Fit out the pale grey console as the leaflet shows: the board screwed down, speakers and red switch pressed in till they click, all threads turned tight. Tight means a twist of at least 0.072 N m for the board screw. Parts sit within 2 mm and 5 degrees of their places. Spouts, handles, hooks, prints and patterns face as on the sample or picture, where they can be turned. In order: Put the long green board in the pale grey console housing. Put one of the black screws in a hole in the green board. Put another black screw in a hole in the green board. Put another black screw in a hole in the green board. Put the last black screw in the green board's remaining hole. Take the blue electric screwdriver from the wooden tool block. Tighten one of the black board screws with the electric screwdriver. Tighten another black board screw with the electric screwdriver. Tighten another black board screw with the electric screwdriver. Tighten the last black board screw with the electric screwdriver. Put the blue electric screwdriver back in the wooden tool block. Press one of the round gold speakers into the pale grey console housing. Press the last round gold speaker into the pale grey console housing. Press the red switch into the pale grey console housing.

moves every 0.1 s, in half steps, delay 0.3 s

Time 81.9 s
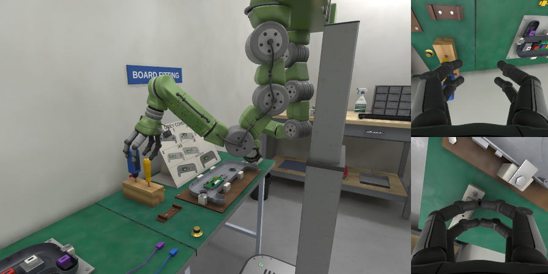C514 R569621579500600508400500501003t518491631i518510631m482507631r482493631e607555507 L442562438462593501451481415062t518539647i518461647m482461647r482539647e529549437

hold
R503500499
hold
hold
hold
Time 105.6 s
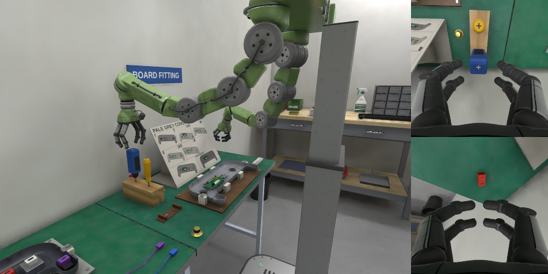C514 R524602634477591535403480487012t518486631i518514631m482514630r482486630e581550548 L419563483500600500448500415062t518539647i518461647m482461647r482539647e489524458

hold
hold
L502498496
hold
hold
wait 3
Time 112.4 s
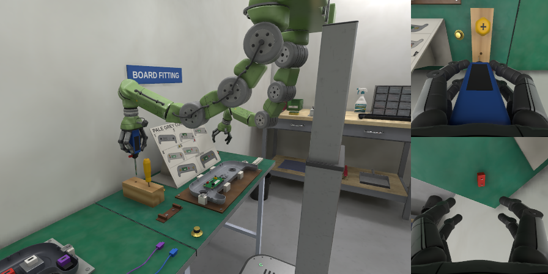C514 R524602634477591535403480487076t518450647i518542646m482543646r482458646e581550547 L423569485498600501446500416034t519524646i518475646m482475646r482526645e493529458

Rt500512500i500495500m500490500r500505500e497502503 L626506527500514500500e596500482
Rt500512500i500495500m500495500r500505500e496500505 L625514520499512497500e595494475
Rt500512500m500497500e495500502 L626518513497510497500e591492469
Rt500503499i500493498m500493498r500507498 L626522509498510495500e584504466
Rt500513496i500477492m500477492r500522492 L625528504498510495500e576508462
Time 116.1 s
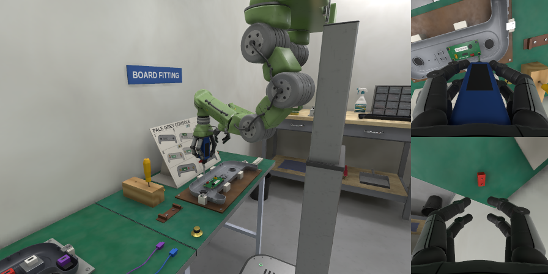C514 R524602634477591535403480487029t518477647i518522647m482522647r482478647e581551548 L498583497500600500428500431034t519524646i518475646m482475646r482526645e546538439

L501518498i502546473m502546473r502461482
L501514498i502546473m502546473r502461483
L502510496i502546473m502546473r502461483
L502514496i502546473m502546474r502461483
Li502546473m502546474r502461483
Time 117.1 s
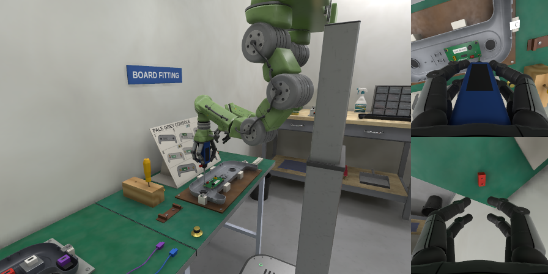C514 R524602634477591535403480487029t518477647i518522647m482522647r482478647e581550548 L498588497500600500428500430034t519524646i518475646m482475646r482526645e546541439

Lt500467484i500545474m500545474r500458478
hold
hold
hold
hold
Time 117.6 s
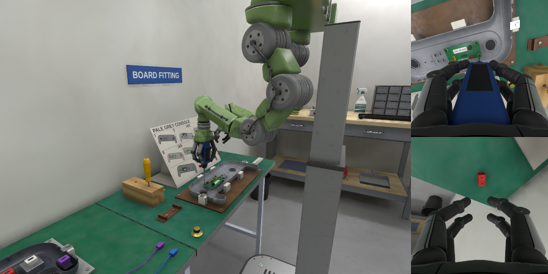C514 R524602634477591535403480487029t518477647i518522647m482522647r482478647e581550548 L498588497500600499428500430034t519524646i518475646m482475646r482526645e546541439

hold
L501514494
hold
L502514496
L502514496
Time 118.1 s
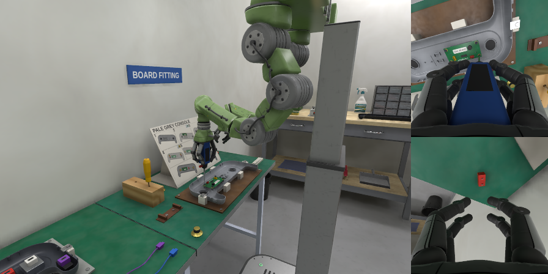C514 R524602634477591535403480487029t518477647i518522647m482522647r482478647e581550548 L498589497500600499428500430033t520524646i518475646m482475646r482526645e546541439

hold
hold
hold
hold
L502514495
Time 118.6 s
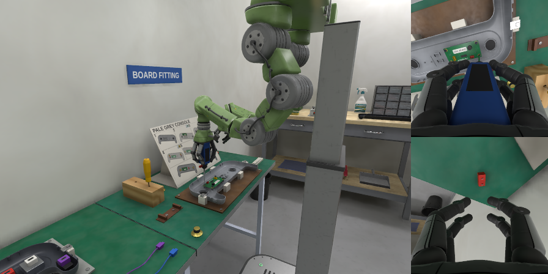C514 R524602634477591535403480487029t518477647i518522647m482522647r482478647e581550548 L498589497500600499428500430033t520524646i518475646m482475646r482526645e546541439

hold
hold
hold
L502514496
hold
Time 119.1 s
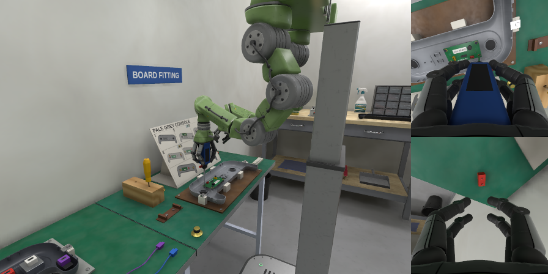C514 R524602634477591535403480487029t518477647i518522647m482522647r482478647e581550548 L498589497500600500428500430033t520524646i518475646m482475646r482526645e546541439

hold
L502512496500502500500
L502510496500498500500
L502506496502496501500
L502502496502496501500
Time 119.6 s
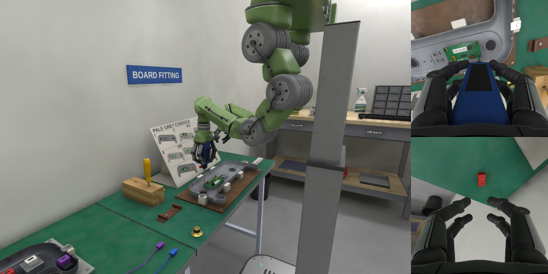C514 R524602634477591535403480487029t518477647i518522647m482522647r482478647e581550548 L498589497500600500429500429033t520524645i518475646m482475646r482526645e546541439

L502498496
L502496496
L502492496
L502488496
R502498496 L502478496
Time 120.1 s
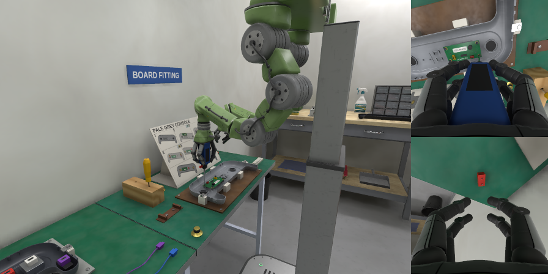C514 R524602634477591535403480487029t518477647i518522647m482522647r482478647e581551548 L498589497500600500432500427033t520524645i518475646m482475646r482526645e546541439

L504472495
L516464490500502500500
L528464482500504500500
L538474475500506500500
L538488474500506500500
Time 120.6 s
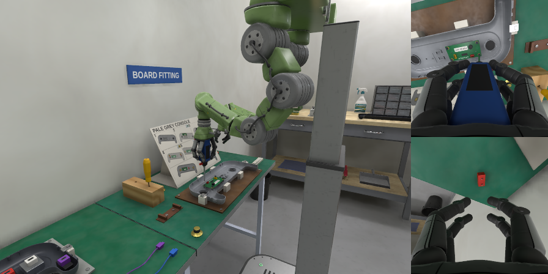C514 R524602634477591535403480487029t518477647i518522647m482522647r482478647e581551548 L499584496500600500432500427033t520524645i518475646m482475646r482526645e546540438

L531502479498506499500
L518508489
L507506494
hold
hold
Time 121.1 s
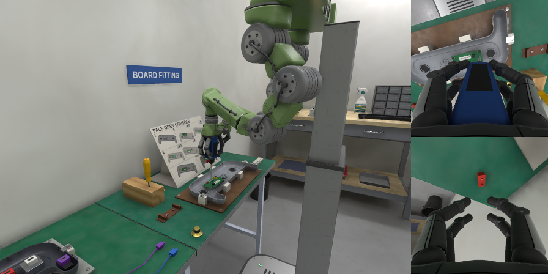C514 R524602633477591535403480487029t518477647i518522647m482522647r482478647e581551548 L507581491500600500428500431033t520524645i518475646m482475646r482526645e552537432

hold
hold
hold
hold
hold
hold
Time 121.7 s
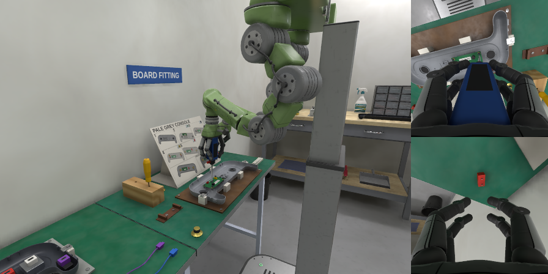C514 R524602634477591535403480487029t518477647i518522647m482522647r482478647e581551548 L507581491500600500428500431033t520524645i518475646m482475646r482526645e552538431

L501500498
hold
L501500498
hold
hold
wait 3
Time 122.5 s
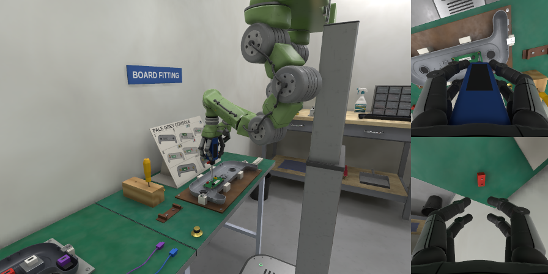C514 R524602634477591535403480487029t518477647i518522647m482522647r482478647e581551548 L507582491500600500428500431033t520524645i518475646m482475646r482526645e552538431

hold
L501502498
L503506497
L503510497
L503514499
L503518499
L503520499
L503518499
L502516496
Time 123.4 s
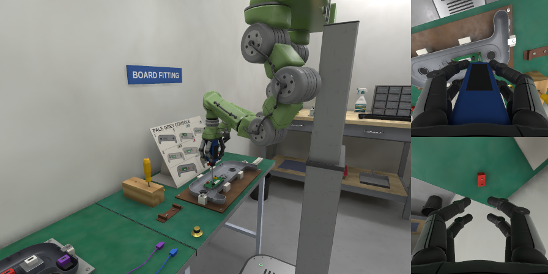C514 R524602634477591535403480487029t518477647i518522647m482522647r482478647e581551548 L507584491500600500428500431033t520524645i518475646m482475646r482526645e552539431

L502512496
L502514496
L502516496
hold
L500516496
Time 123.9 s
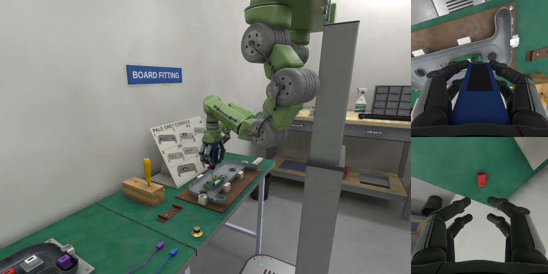C514 R524602634477591535403480487029t518477647i518522647m482522647r482478647e581550548 L508588491500600500428500430033t520524645i518475646m482475646r482526645e552541431

L500516496501500498500
hold
L502516496
hold
L502516496
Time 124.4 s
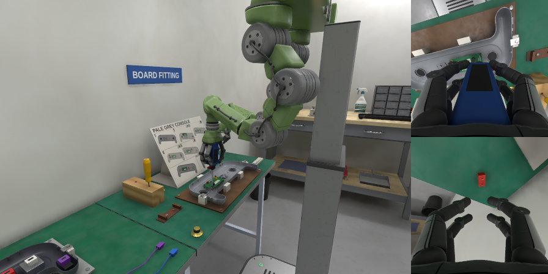C514 R524602633477591535403480487029t518477647i518522647m482522647r482478647e581550548 L507588491500600500428500430033t520524645i518475646m482475646r482526645e552541431

hold
hold
L502516496
hold
hold
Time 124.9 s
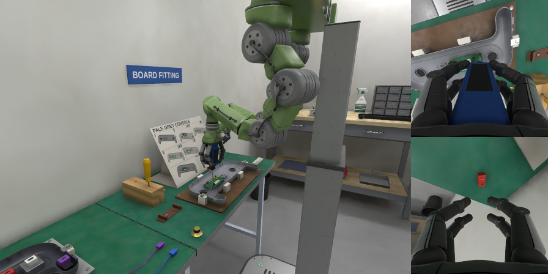C514 R524602633477591535403480487029t518477647i518522647m482522647r482478647e581550548 L507588492500600500428500430033t520524645i518475646m482475646r482526645e552541431

hold
L502516496
hold
hold
hold
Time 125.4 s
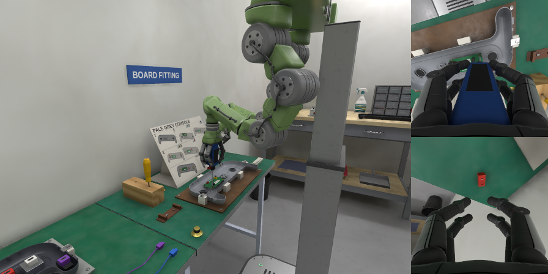C514 R524602633477591535403480487029t518477647i518522647m482522647r482478647e581551548 L507588492500600500428500430033t520524645i518475646m482475646r482526645e552541431

hold
L502516496
hold
hold
hold
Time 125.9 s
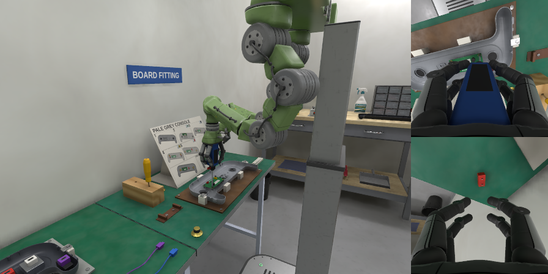C514 R524602633477591535403480487029t518477647i518522647m482522647r482478647e581551548 L507589492500600500428500430033t520524645i518475646m482475646r482526645e552541431

hold
hold
L502514496
hold
hold
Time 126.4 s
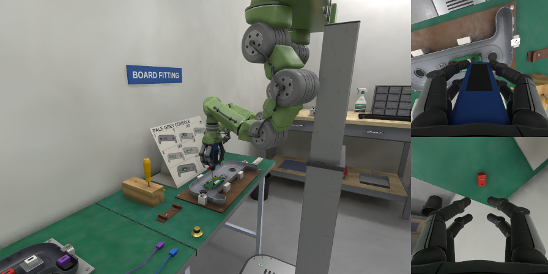C514 R524602633477591535403480487029t518477647i518522647m482522647r482478647e581551548 L507589492500600500428500430033t520524645i518475646m482475646r482526645e552541431

L502512496500502500500
L502510496500498500500
L502506496500498500500
L502502496500498500500
L502500496502498501500
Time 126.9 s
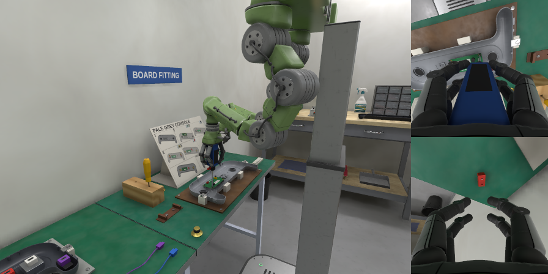C514 R524602633477591535403480487029t518477647i518522647m482522647r482478647e581550548 L507589491500600500430500429033t520524645i518475646m482475646r482526645e552541431

L502496496
L502492496
L501488498500500500500
L502478501
L507472508502500501500
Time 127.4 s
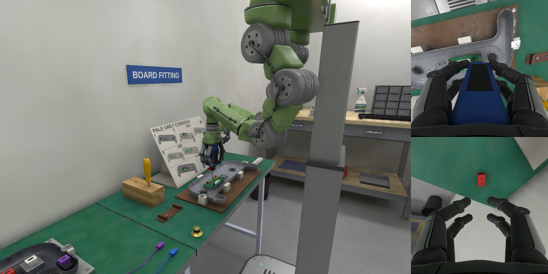C514 R524602634477591535403480487029t518477647i518522647m482522647r482478647e581551548 L508589491500600500432500427033t520524645i518475646m482475646r482526645e553541431

L520472529505502502500
L531476552505504502500
L543478570504506502500
L547480576502506501500
L545484571499504497500
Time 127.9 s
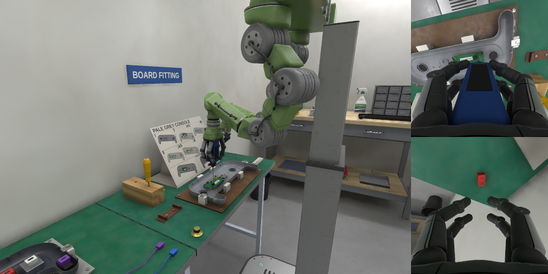C514 R524602634477591535403480487029t518477647i518522647m482522647r482478647e581551548 L509584494499600501432501427033t520524645i518475646m482475646r482526645e552540431

L538490557495504496500
L524500535
L512508517
L505508502
hold
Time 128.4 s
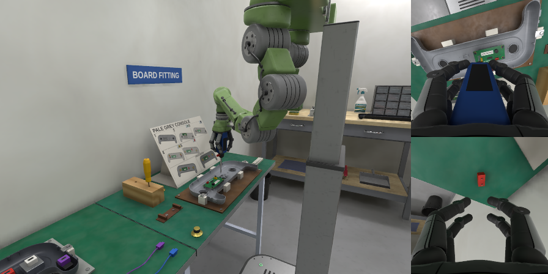C514 R524602634477591535403480487029t518477647i518522647m482522647r482478647e581551548 L520580512499600500429500430033t520524645i518475646m482475646r482526645e546539442

hold
L499498497500500500500
hold
hold
hold
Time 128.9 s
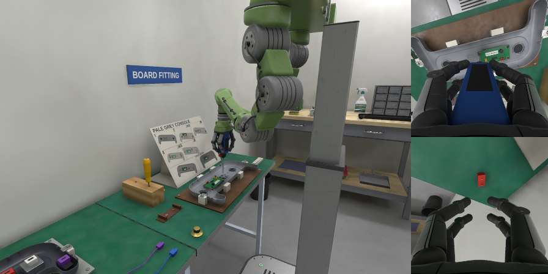C514 R524602634477591535403480487029t518477647i518522647m482522647r482478647e581551548 L521582515500600500428500430033t520524645i518475646m482475646r482526645e545540444

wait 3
L502502496
L502508496
L502512496e501502498
L502514495e502502495
L502518495e502504495
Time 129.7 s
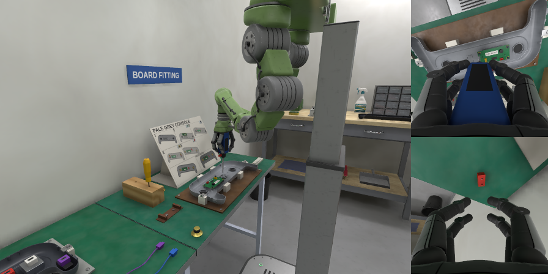C514 R524602634477591535403480487029t518477647i518522647m482522647r482478647e581551548 L521582515500600500428500430033t520524645i518475646m482475646r482526645e545540444

L502522496
L501520498
L501516498
L502512496
L502514496
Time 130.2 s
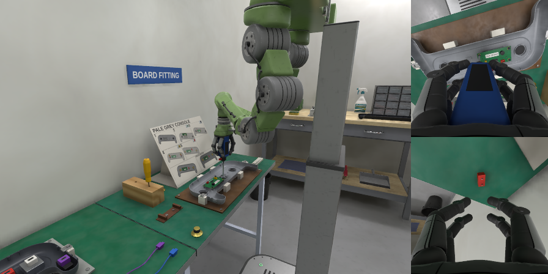C514 R524602634477591535403480487029t518477647i518522647m482522647r482478647e581551548 L522587514500600500428500430033t520524645i518475646m482475646r482526645e546542443

L502514496
L500516496
hold
hold
hold
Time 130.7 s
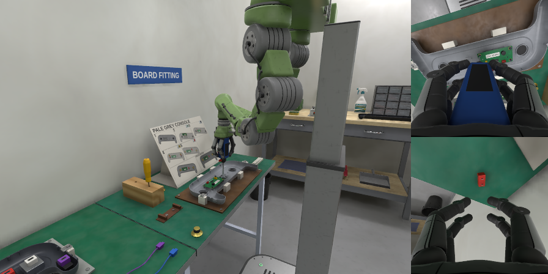C514 R524602633477591535403480487029t518477647i518522647m482522647r482478647e581551548 L522588514500600500428500430033t520524645i518475646m482475646r482526645e546542443

L501516494
hold
hold
hold
L501516494
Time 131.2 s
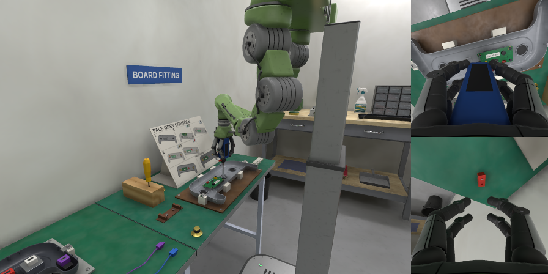C514 R524602633477591535403480487029t518477647i518522647m482522647r482478647e581551548 L522588515500600500428500430033t520524645i518475646m482475646r482526645e546542443

hold
hold
L502516496
hold
hold
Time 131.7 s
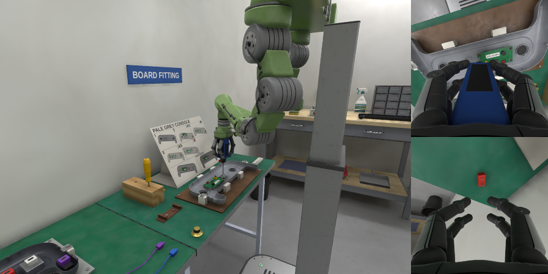C514 R524602633477591535403480487029t518477647i518522647m482522647r482478647e581551548 L521588514500600500428500430033t520524645i518475646m482475646r482526645e546542443

L501516494
hold
hold
hold
hold
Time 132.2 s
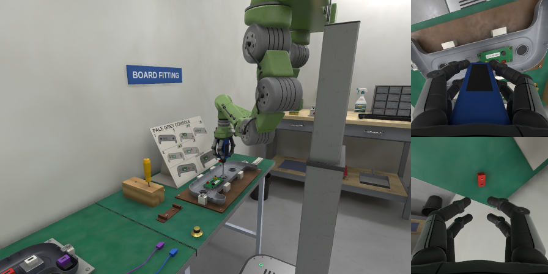C514 R524602633477591535403480487029t518477647i518522647m482522647r482478647e581551548 L522589515500600500428500430033t520524645i518475646m482475646r482526645e546542443

hold
hold
L502516496
hold
hold
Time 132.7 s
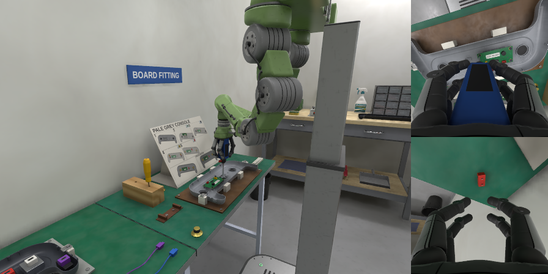C514 R524602634477591535403480487029t518477647i518522647m482522647r482478647e581551548 L522589514500600500428500430033t520524645i518475646m482475646r482526645e546543443

hold
hold
L502514495500502500500
L502510495500498500500
L502508495500496500500
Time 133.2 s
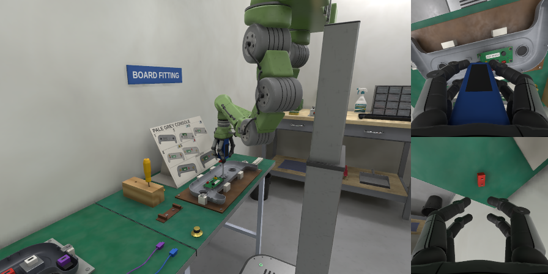C514 R524602633477591535403480487029t518477647i518522647m482522647r482478647e581551548 L521589514500600500429500429033t520524645i518475646m482475646r482526645e546543443

L502504496500496500500
L500500496
L500496496
L502494496
L502490496
